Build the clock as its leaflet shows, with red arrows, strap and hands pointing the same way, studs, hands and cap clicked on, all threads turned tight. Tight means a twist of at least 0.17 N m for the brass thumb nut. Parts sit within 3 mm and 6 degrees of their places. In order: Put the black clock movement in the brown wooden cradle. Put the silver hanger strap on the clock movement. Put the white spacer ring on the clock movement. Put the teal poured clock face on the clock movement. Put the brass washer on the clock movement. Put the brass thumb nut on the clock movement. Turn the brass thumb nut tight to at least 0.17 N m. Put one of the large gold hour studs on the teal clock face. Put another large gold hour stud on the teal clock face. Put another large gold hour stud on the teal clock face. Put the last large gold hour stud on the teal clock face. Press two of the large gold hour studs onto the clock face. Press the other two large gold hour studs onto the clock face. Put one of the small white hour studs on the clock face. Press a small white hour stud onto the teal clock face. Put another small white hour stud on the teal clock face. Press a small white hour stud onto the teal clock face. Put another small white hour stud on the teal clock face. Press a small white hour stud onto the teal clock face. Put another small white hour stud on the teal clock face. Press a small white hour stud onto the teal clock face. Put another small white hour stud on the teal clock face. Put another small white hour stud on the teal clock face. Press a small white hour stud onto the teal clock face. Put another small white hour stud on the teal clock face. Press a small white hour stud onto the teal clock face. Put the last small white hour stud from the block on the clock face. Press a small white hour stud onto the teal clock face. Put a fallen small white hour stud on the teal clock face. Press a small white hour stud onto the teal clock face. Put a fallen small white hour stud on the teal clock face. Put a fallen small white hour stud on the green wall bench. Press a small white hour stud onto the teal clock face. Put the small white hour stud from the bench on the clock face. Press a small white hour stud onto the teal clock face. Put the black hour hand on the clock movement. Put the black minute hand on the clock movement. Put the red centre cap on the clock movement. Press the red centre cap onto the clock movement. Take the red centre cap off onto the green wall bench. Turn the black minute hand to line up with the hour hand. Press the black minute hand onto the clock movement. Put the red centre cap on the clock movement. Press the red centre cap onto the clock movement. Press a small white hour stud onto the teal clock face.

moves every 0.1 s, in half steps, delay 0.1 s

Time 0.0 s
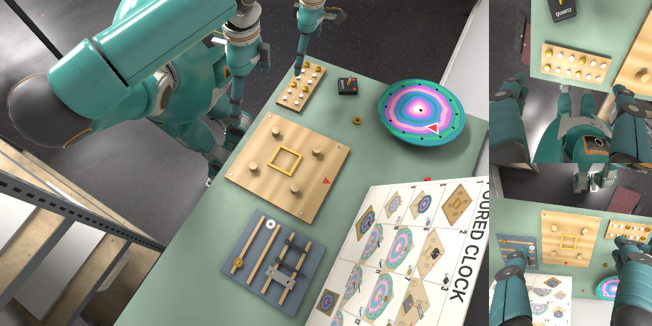C565 R490625346499600500537500593126t500425646i512574647m488574647e430576304 L527654404500600499464499407126t500575645i512426647m488426647e554604474

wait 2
R500498498
R500498492500498498500
R500496488500494496500e488504496
R500494484500492496500e484504496
R498490480502492494500e480508492
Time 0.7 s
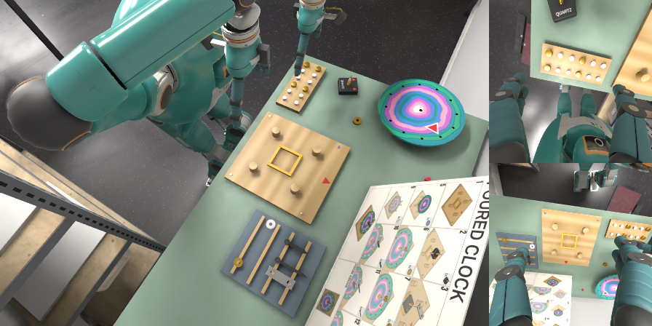C565 R490624345501600500535500593126t500425646i512574647m488574647e428577303 L527654404500600499464499407126t500575645i512426647m488426647e554604474

R498490476502490494500e478510488
R498490470502486492500e476512488
R500490468502484490500e474516486
R497490466500482490500e474520486
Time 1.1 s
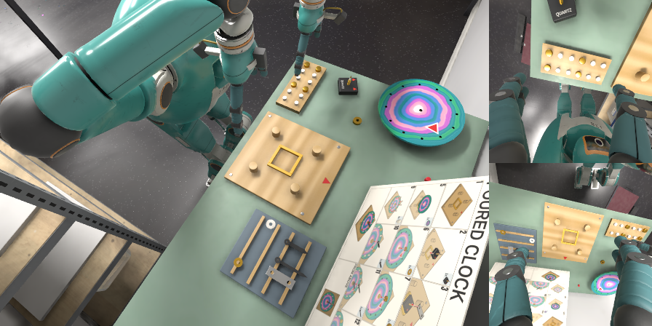C565 R489622340505600502528497596126t500425646i512574647m488574647e424579301 L527654404500600499464499407126t500575645i512426647m488426647e554604474

R495490464500480490500e474524484
R497492462502476490500e474528480
R497494462502474488500e474530480
R497496462502470488500e478534478
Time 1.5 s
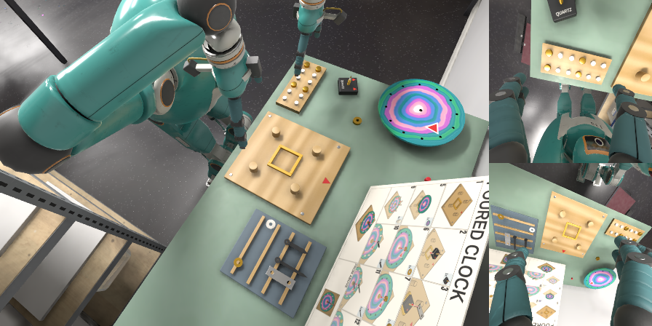C565 R489620332513599505512494599126t500425646i512574647m488574647e418584298 L527654404500600499464499407126t500575645i512426647m488426647e554604474

R499500464502468488500e484538476
R501502466502464488500e488540476
R504506472502462488500e494542476
R508508476502458486500e502544474
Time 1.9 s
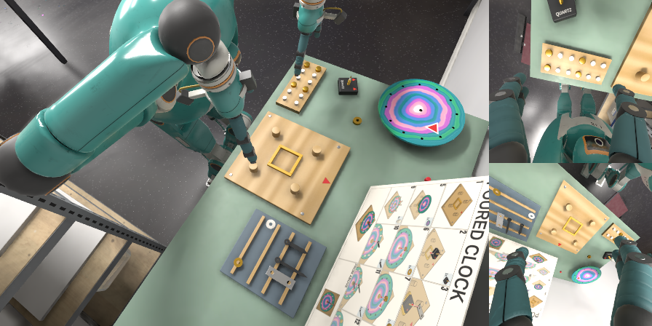C565 R489620324520597511487491599126t500425646i512574647m488574647e414593292 L527654404500600499464499407126t500575645i512426647m488426647e554604474

R512512484500454486500e508544474
R516516492500450488500e518542476
R518518498500446488500e526542478
R522518504500444488500e532538480
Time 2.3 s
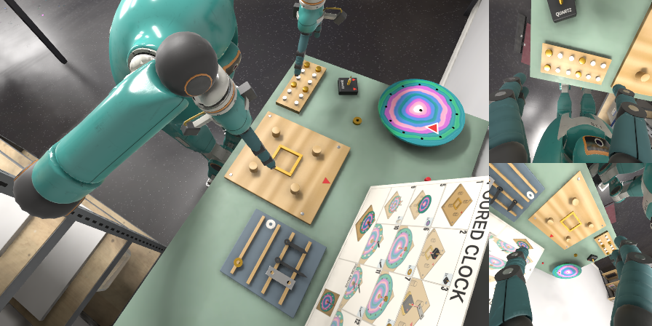C565 R492623321524595520453493588126t500425646i512574647m488574647e416603287 L527654404500600499464499407126t500575645i512426647m488426647e554604474

R526516516498438486500e542536479
R526516522496438486500e548530483
R528516528494436486500e552522487
R529514534494436486500e558512493
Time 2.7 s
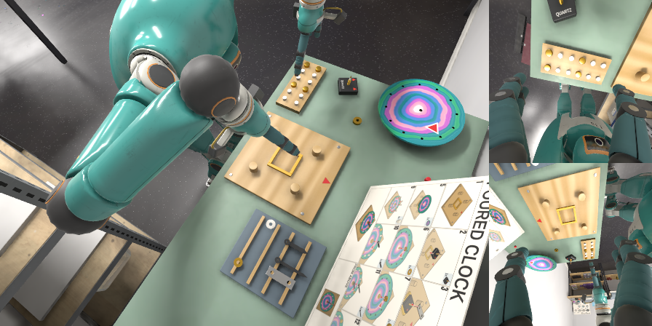C565 R497626324522593530419500559126t500425646i512574647m488574647e424610282 L527654404500600499464499407126t500575645i512426647m488426647e554604474

R531510540492434486500e560508495
R529510542490436486500e560504499
R527506544488436488500e562496503
R523506546486436488500e560484509
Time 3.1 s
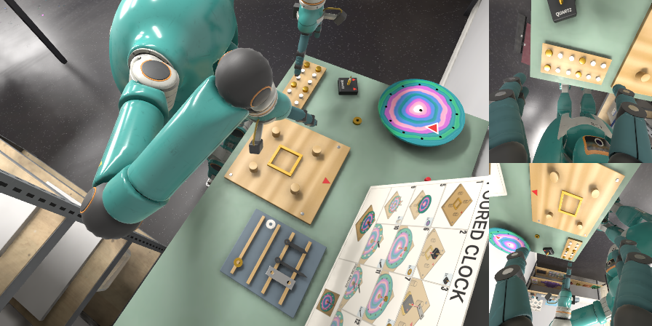C565 R503629332515593534402511513126t500425646i512574647m488574647e437613281 L527654404500600499464499407126t500575645i512426647m488426647e554604474

R521504544486438488500e556478513
R519504544486440490500e554478515
R517502540484444492500e550470519
R515502538484446492500e546468521
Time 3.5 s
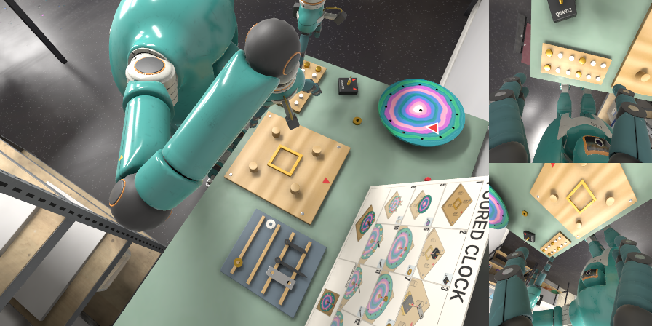C565 R508630342507595529408518466126t500425646i512574647m488574647e450609284 L527654404500600499464499407126t500575645i512426647m488426647e554604474

R511500536484450494500e538466521
R508502532484454494500e534466523
R506500528484458494500e530468524
R506498524484462496500e526466524
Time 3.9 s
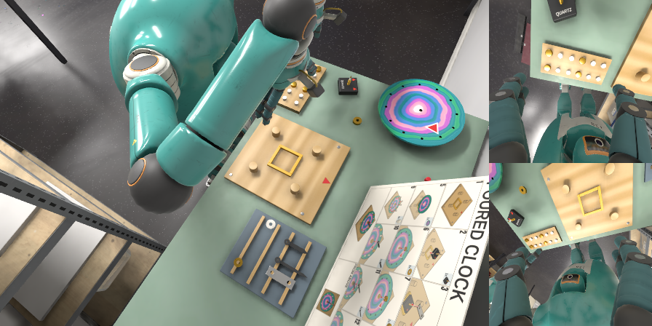C565 R510630349502598519429515432126t500425646i512574647m488574647e460601289 L527654404500600500464500407126t500575645i512426647m488426647e554604474

R504500520484466498500e522466524
R502500516486470498500e516470522
R502500514488474498500e514476520
R502498510490478500500e512478518
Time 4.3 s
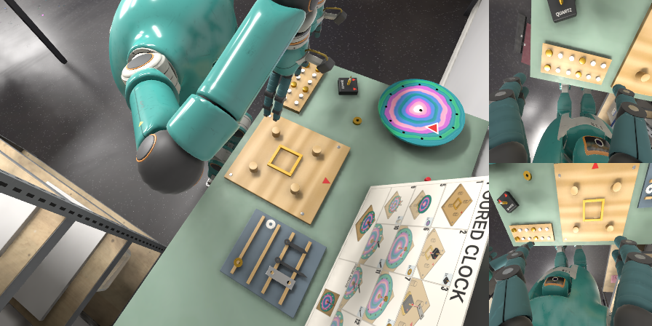C565 R511630353500600507449507414126t500425646i512574647m488574647e464594294 L527654404500600499464499407126t500575645i512426647m488426647e554604474

R502498508492484500500e508482514
R502498506494488500500e504486510
R500500504496492500500
R500500502498496500500
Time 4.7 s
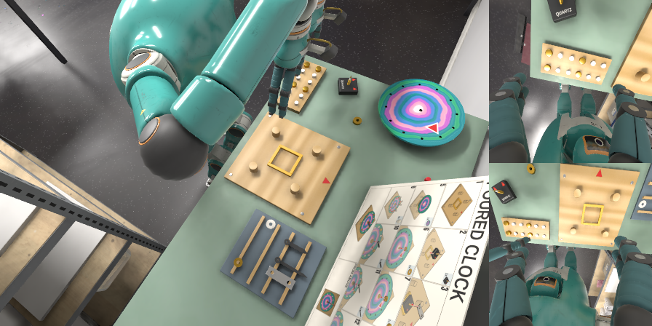C565 R511630355500600501461501408126t500425646i512574647m488574647e467590297 L527654404500600499464499407126t500575645i512426647m488426647e554604474

R500500500
hold
hold
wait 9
R496516488 L514504512500494500500t500497500i500503500m500503500
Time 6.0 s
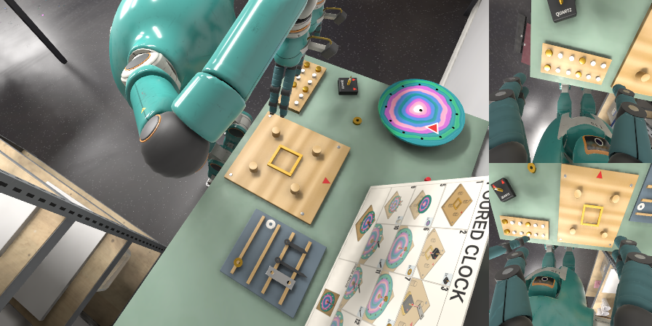C565 R511630355500600500463500407126t500425646i512574647m488574647e467590297 L527654404500600499464499407126t500575645i512426647m488426647e554604474

R490534474 L532510526500488500500t500489500i500511500m500511500
R483554458 L555518543500480500500t500488500i500512500m500512500
R479570446 L573524557500474500500t500490500i500511500m500511500
R475580438500500498500 L581526565500470500500t500492500i500511500m500511500
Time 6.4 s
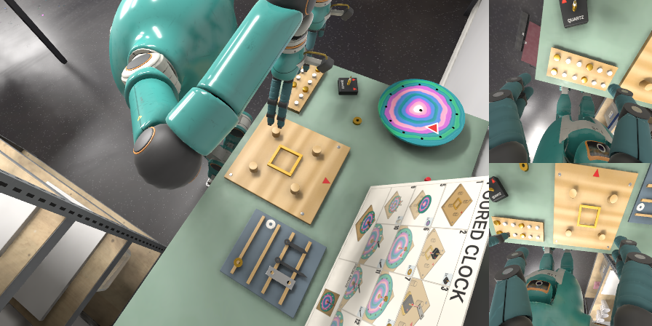C565 R509637350500600500463500407126t500425646i512574647m488574647e463594293 L534656409500600499472499404113t500566646i512436647m488436647e554606481

R475578438e434532467 L581526563502470500500t500494500i500511500m500511500
R477570444 L573524557502474500500t500494500i500511500m500511500
R481560454 L561520549500478500500t500494500i500511500m500511500
R487544466 L545514535500484498500t500493500i500504500m500504500
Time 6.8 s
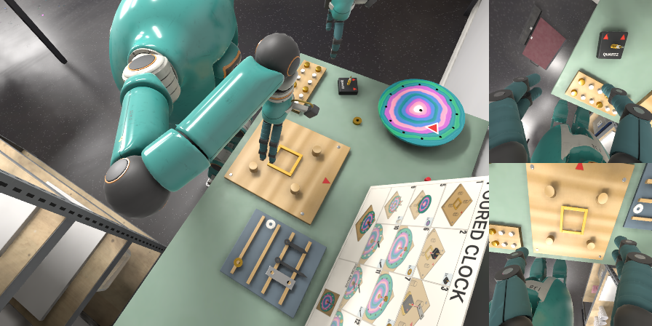C565 R504653337501600501463501407126t500425646i512574647m488574647e449601286 L551662423499600500493500400092t500557646i512448647m488448647e550611497

R494526478498500500500 L528508522502490498500t500492500i500504500m500504500
R496512490 L514504510t500492500
L504502502500498500500i500508499m500508499
R500500500 Lt500501500i500502500m500502500
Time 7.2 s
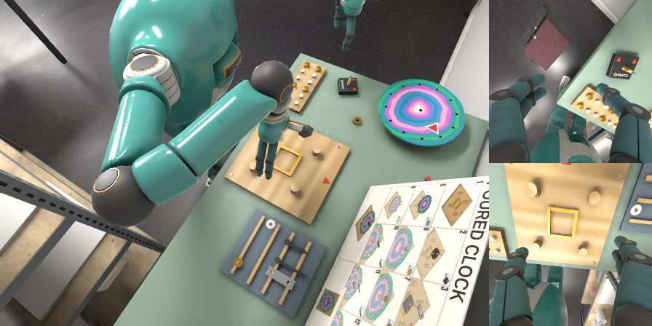C565 R502660332500600500463500407126t500425646i512574647m488574647e444604284 L558664428500600500502500400077t500548646i512454647m488454647e549612502

Lt500501500i500501500m500501500
Lt500499499i500498500m500498500
B504495496
B509487489
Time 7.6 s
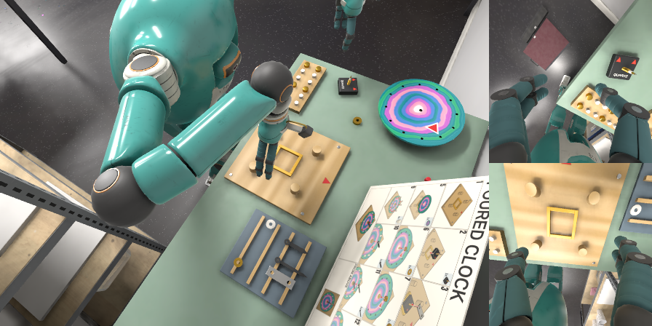C565 R502660332500600500463500407126t500425646i512574647m488574647e444604284 L558664428500600500502500400073t500547646i512457647m488457647e549612502

Lt500499500 B515479483
B519473479
B521471478
B519474479
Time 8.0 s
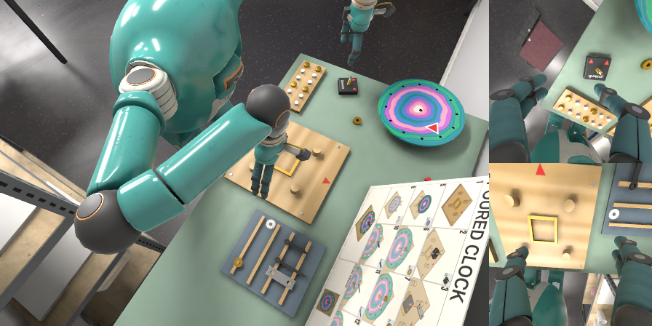C565 R500660317500600500458500409126t500425646i512574647m488574647e440604274 L560664410500600500497500400072t500545645i512456646m488456646e554612488

B514480484
B508489491
hold
hold
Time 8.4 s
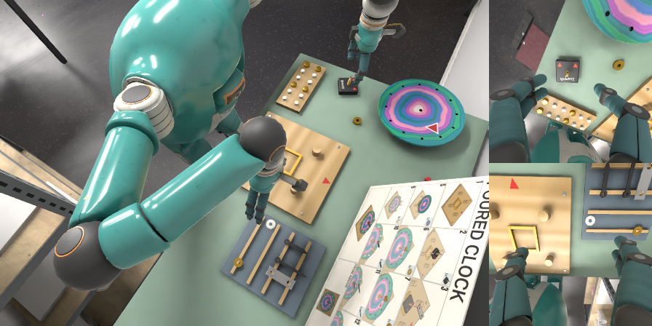C565 R498660305500600500454500411126t500425646i512574647m488574647e436604263 L562664395500600500493500400072t500545645i512456646m488456646e560612471

hold
hold
hold
hold
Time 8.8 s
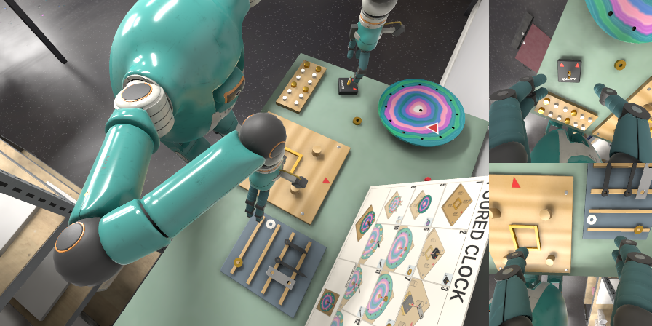C565 R498660306500600500455500411126t500425646i512574647m488574647e436604264 L562664397500600500493500400072t500545645i512456646m488456646e560612471

hold
Rt500503500i500497500m500497500 L500508502
Rt500512500i500489500m500489500 L498516504
Ri500488500m500488500 L498518504
Rt500510499i500489499m500489499 L500512504
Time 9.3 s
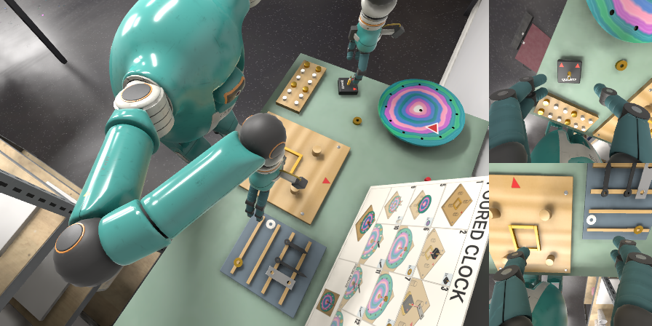C565 R498660306500600500455500411122t500430646i512569647m488569647e436604264 L562666397500600500493500400072t500545645i512456646m488456646e560613472

Rt500507499i500490499m500490499 L500506502
Rt500506500i500489500m500489500 L500502500
Rt500506500i500488500m500488500
Rt500506500i500487498m500487498
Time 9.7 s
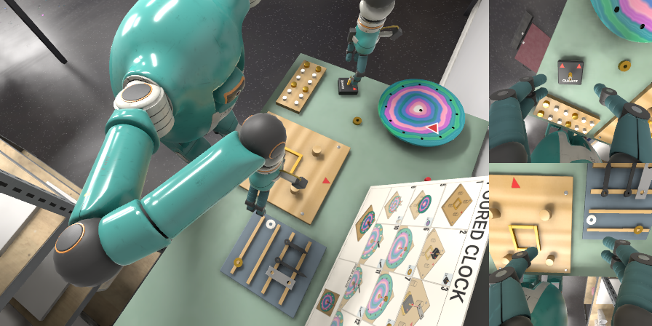C565 R498660306500600500455500411096t500441645i512555646m488555646e436604264 L562667397500600500493500400072t500545645i512456646m488456646e560613472

Rt500508500i500488494m500488494
Rt500508500i500487487m500487487
Rt500509499i500488486m500488486
Rt500509495i500489490m500489490
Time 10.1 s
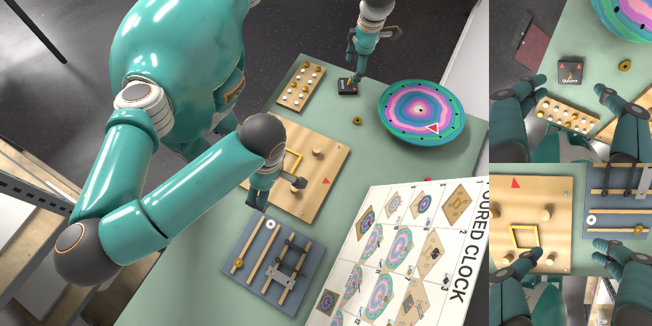C565 R498660306500600500455500411071t500450646i512538640m488538640e436604264 L562667397500600500493500400072t500545645i512456646m488456646e560613472

Rt500509492i500491496m500491496
Rt500510488i500498499m500498499
Rt500512488i500496499m500496499
Rt500510492i500497500m500497500
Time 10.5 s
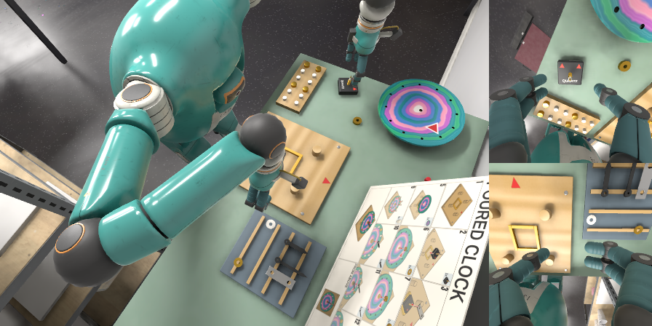C565 R498660306500600500455500411048t500462638i512527631m488527631e436604264 L562667397500600500493500400072t500545645i512456646m488456646e560613472

Rt500507496
Rt500505499
Rt500498503i500496499m500496499
Rt500502500i500500499m500500499 L500506500
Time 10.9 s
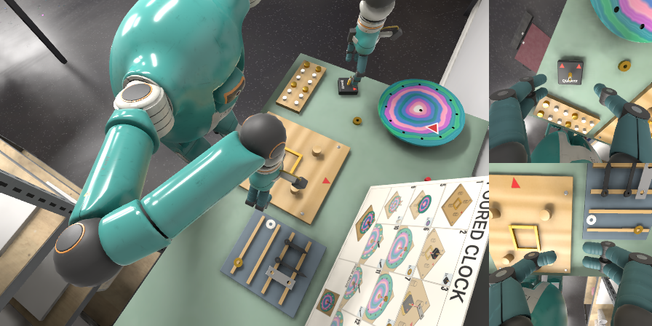C565 R498660306500600500455500411034t500473629i512524631m488524631e436604264 L562667397500600500493500400072t500545645i512456646m488456646e560613472

Ri500501500m500501500 L500522502
L498538502
L496548500
Rt500501500 L498550500
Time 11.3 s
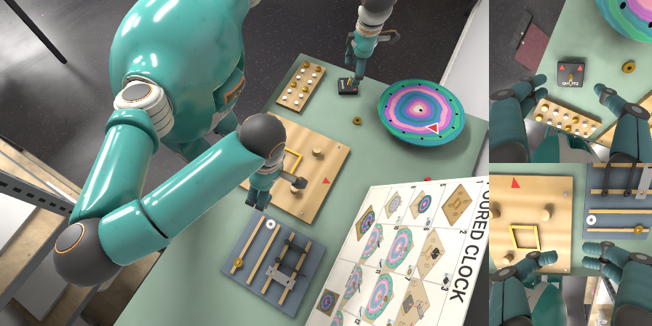C565 R498660306500600500455500411032t500474629i512524630m488524630e436604264 L562672398500600500493500400072t500545645i512456646m488456646e560615472

L500542500
L500532502
L500524500
L498520500
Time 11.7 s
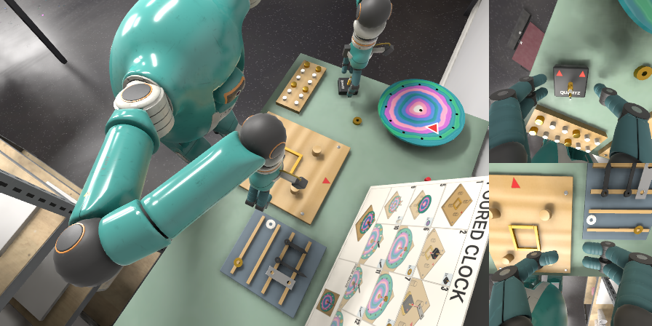C565 R498660306500600500455500411032t500475629i512524631m488524631e436604264 L562681398500600500493500400072t500545645i512456646m488456646e561619472

L500512500
hold
hold
Lt500499500i500501500m500501500
Lt500495500i500505500m500505500
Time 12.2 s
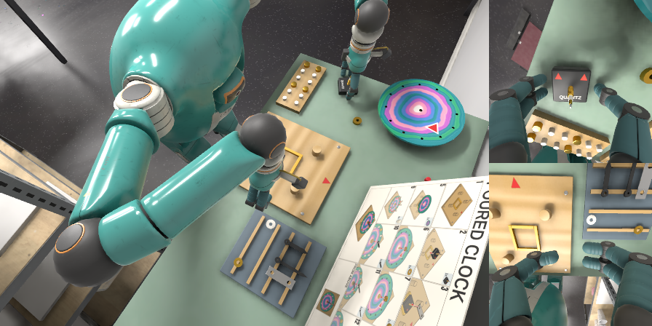C565 R498660306500600500455500411032t500475629i512524631m488524631e436604264 L562684398500600500493500400072t500545645i512456646m488456646e561621472

hold
Lt500495500i500505500m500505500
Lt500495500i500505500m500505500
Lt500495500i500505500m500505500
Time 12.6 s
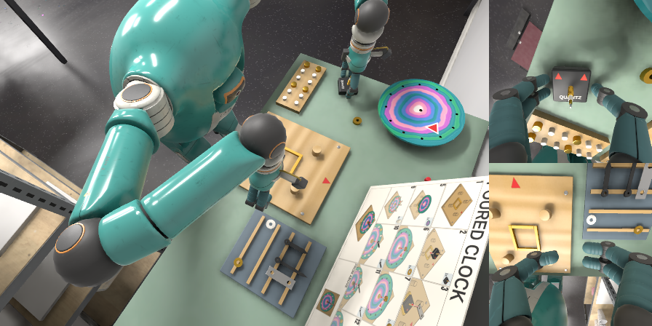C565 R498660306500600500455500411032t500475629i512524631m488524631e436604264 L562684398500600500493500400062t500540645i512461647m488461647e561621472

Lt500495500i500505500m500505500
Lt500495500i500505500m500505500
Lt500500501i500501500m500505500
Lt500496500i500503500m500503500
Lt500489498i500507499m500507499
Lt500482496i500512498m500511498
Lt500482495i500512497m500512497
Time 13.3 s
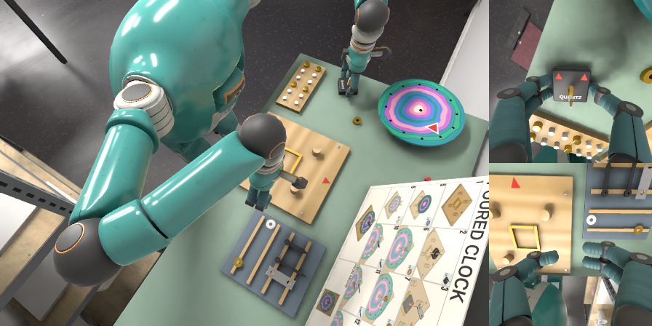C565 R498660306500600500455500411032t500475629i512524631m488524631e436604264 L562684398500600500493500400052t500535646i512466647m488466647e561621472

R494500490 L500494500t500482495i500514497m500514497
R486500474 L500486500t500483496i500515497
R475500452 L494476494
R465500433 L488468484500504500500
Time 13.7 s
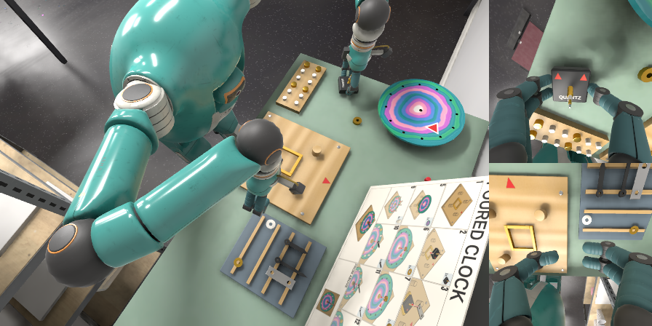C565 R496660302500600500455500411032t500475629i512524631m488524631e433605263 L562682398500600500493500400051t500534645i512466646m488466647e561620472

R461500425 L469468460500510500500e511486460
R463500431e434504509 L445478433500514500500e519488426
R471498446 L429484415502518500500e521492402
R481498464 L425482407500520500500
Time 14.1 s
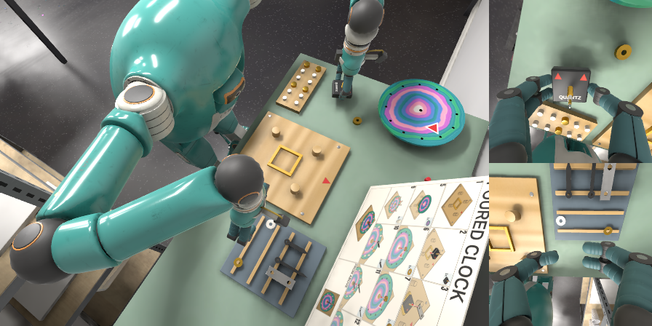C565 R488660287500600500455501411032t500475629i512524631m488524631e418607264 L553676387500600500485500401051t500534645i512466646m488466647e564618464

R490504482 L425488409500522500500
L427486411500520500500
R500498498 L425484409500520500500
L425484409498520500500
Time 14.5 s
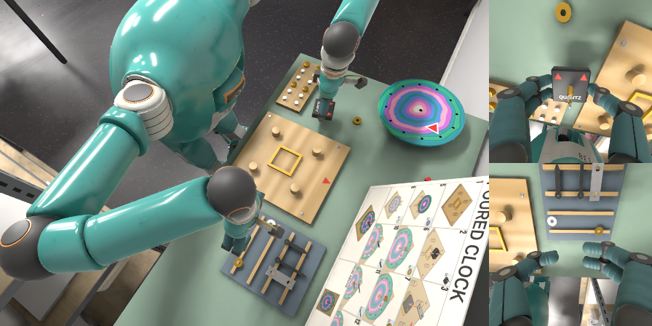C565 R486660284500600500455500411032t500475629i512524631m488524631e413606265 L536673367500600501470501405051t500534645i512466646m488466647e565617439

L425490409498520500500e470490388
L427498409500520500500e462494391
L429502413500520500500e459498401
L435506421498518500500e457500415
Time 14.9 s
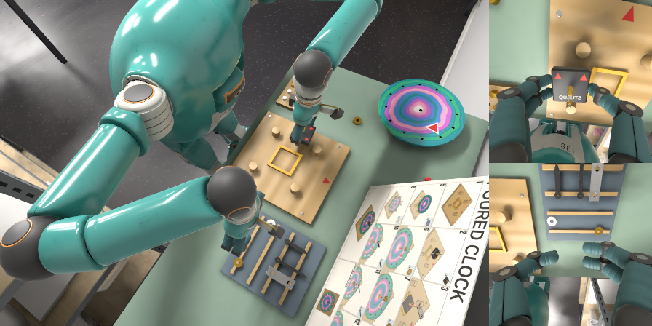C565 R486660284500600500455500411032t500475629i512524631m488524631e413606265 L520671348500600501456501410051t500534645i512466646m488466647e559615414

L449508439498514500500
L467504458498510500500
L484502478
L494500492
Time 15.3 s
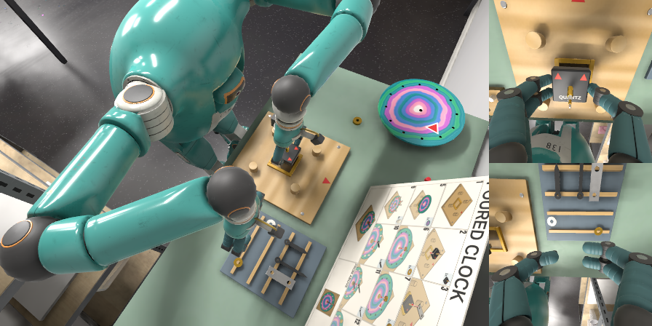C565 R486660284500600500455500411032t500475629i512524631m488524631e413606265 L510672336500600501447500415051t500534645i512466646m488466647e551616399

hold
hold
hold
L500512500500500502500
L498524500502500504500
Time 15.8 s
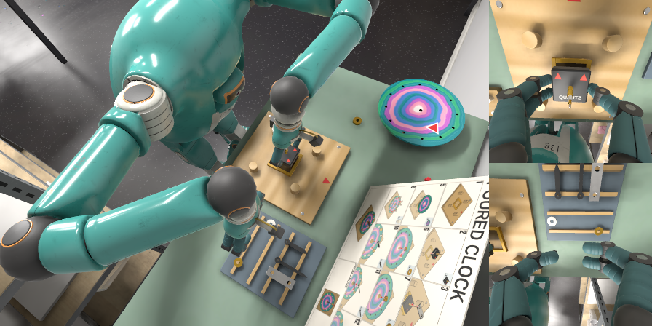C565 R486660284500600500455500411032t500475629i512524631m488524631e413606265 L510672335500600500447500415051t500534645i512466646m488466647e550616398

L498530500
L500528500
L500524500
L500518500
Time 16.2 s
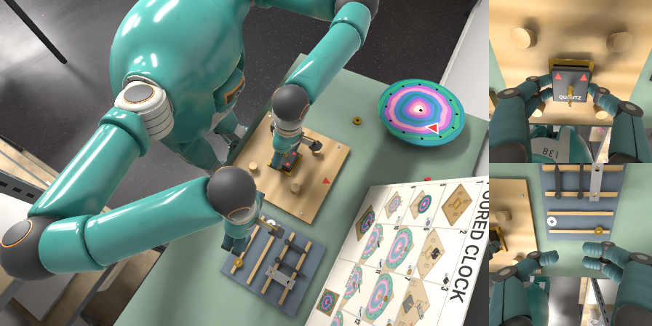C565 R486660284500600500455500411032t500475629i512524631m488524631e413606265 L510678335498600501447500415051t500534645i512466646m488466647e551619398

hold
L500504500
hold
hold
R512516482 Lt500491498i500507499m500507499
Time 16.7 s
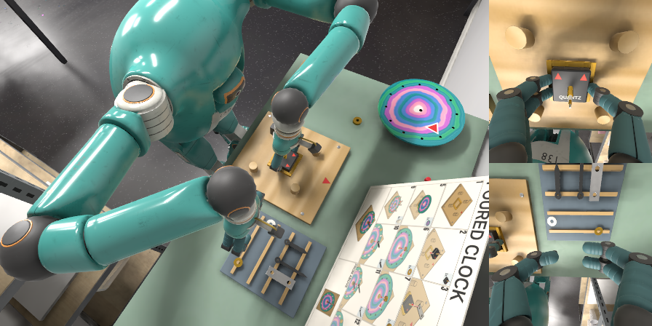C565 R486660284500600500455500411032t500475629i512524631m488524631e413606265 L510680335499600501447500415051t500534645i512466646m488466647e551620397

R523534460500502500500 L500502500t500499500i500500501m500500501
R535554437 L500494500t500501500i500498500m500498500
R543566421498502500500 L500482500t500502500i500497500m500497500
R545568417498502500500 L502464500t500503500i500497500m500496500
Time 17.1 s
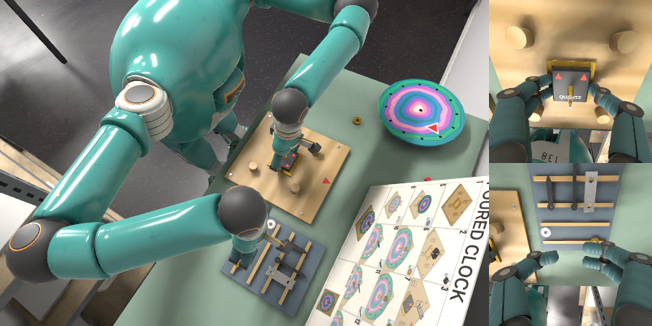C565 R491667276500600501454501411032t500475629i512524631m488524631e416608264 L509680335499600501447500415054t500536645i512465647m488465647e551620397

R541560425 L504448504t500506500i500494500m500495500
R529546444498502498500 L514434526i500496500
R519530464 L529430552500498500500
R510514486 L543454579i500499500
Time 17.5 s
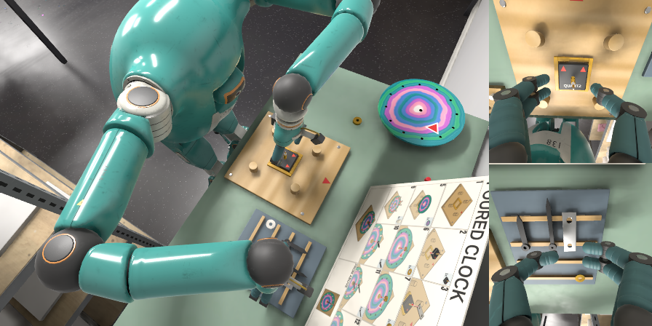C565 R499680261500600500453500412032t500475629i512524631m488524631e424612262 L511669337498600501447500415063t500541645i512460647m488461647e552615400

L553480599500496500500
R500500500 L560492609
L560492607502498500500
L560492607502496500500e524496620
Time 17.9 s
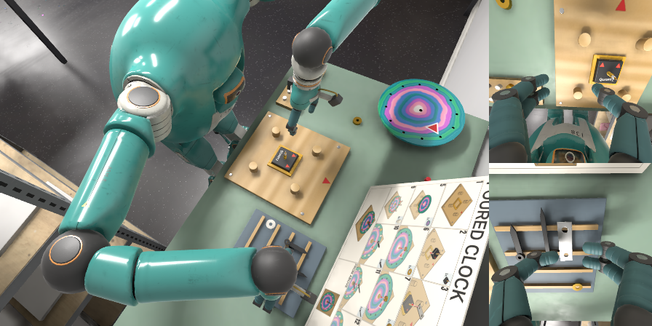C565 R500682259500600500452500412032t500475629i512524631m488524631e426612262 L522662357499600500449499414065t500542645i512459647m488460647e561612421

L560492607e514494628
L560492607502498500500
L560492605502498500500
L560492605500496500500
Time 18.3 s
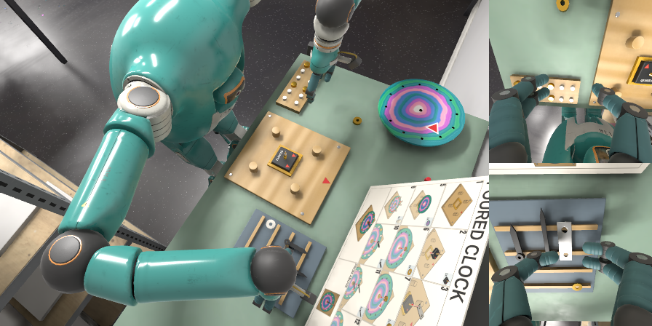C565 R500681259500600500452500412032t500475629i512524631m488524631e425612262 L535661381499600500451500413065t500542645i512459647m488460647e565612449

L560492605
L558492601502496498500
L549494589e453486597
L535496561500498500500e461488571
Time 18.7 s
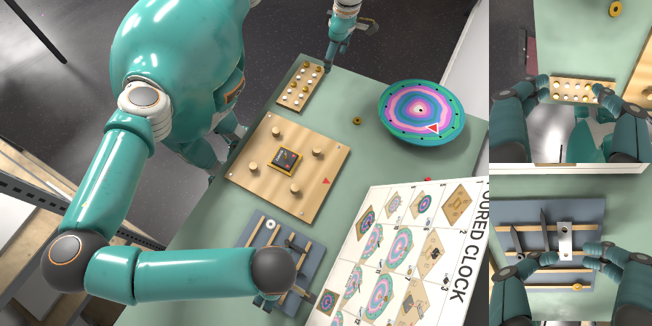C565 R500681259500600500452500412032t500475629i512524631m488524631e425612262 L548659404500600500453500412065t500542645i512459647m488460647e558612477

L523496538
L512498520
hold
hold
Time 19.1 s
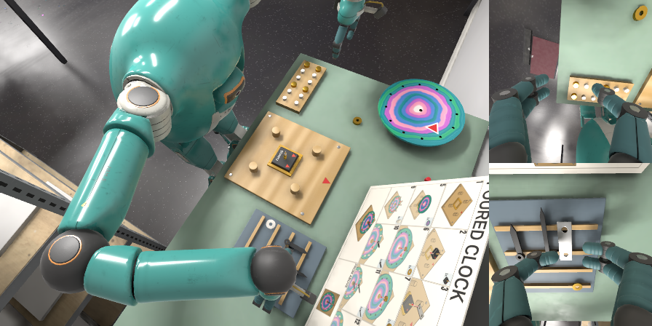C565 R500681259500600500452500412032t500475629i512524631m488524631e425612262 L553658413500600500454499411065t500542645i512459647m488460647e552610488

L500500498
hold
hold
R502500500502534500500 Lt500508500i500492500m500491500
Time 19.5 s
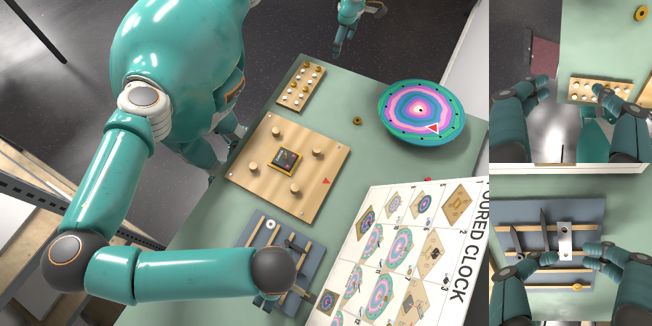C565 R500681259500600500452500412032t500475629i512524631m488524631e425612262 L553658413500600500454500411065t500542645i512459647m488460647e552610487

R504500500502570500500e506492502 Lt500517500i500483500m500483500
R506500500502590500500 Lt500521500i500479500m500479500
R506498500502598500500
R504500500502600502500 Lm500492499
